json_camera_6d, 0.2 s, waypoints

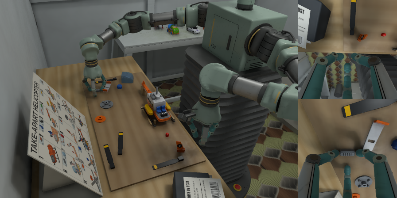R -278 -45 1185, -2 81 58, 92 24 -31, 50, tips 0 -33 146, 29 17 147, -28 17 146. L 181 131 787, -2 81 58, -79 -36 49, 23, tips 0 19 147, 17 -10 147, -17 -9 146. Base. Camera 686, 2 -81 -58
{"right": {"position": [-0.278, -0.045, 1.185], "rotation": [0.393, -0.530, 0.752, 0.920, 0.240, -0.311], "gripper": 0.050, "thumb": [0.000, -0.033, 0.146], "index": [0.029, 0.017, 0.147], "middle": [-0.028, 0.017, 0.146]}, "left": {"position": [0.181, 0.131, 0.787], "rotation": [-0.608, 0.452, -0.653, -0.794, -0.363, 0.488], "gripper": 0.023, "thumb": [0.000, 0.019, 0.147], "index": [0.017, -0.010, 0.147], "middle": [-0.017, -0.009, 0.146]}, "base": [0.000, 0.000, 0.000]}

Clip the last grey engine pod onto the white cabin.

{"right": {"position": [-0.278, -0.044, 1.186], "rotation": [0.393, -0.530, 0.752, 0.920, 0.240, -0.311], "gripper": 0.044, "thumb": [0.000, -0.029, 0.146], "index": [0.025, 0.015, 0.147], "middle": [-0.025, 0.015, 0.146]}, "left": {"position": [0.181, 0.131, 0.787], "rotation": [-0.608, 0.452, -0.653, -0.794, -0.363, 0.487], "gripper": 0.023, "thumb": [0.000, 0.019, 0.147], "index": [0.017, -0.009, 0.147], "middle": [-0.017, -0.009, 0.147]}, "base": [0.000, 0.000, 0.000]}
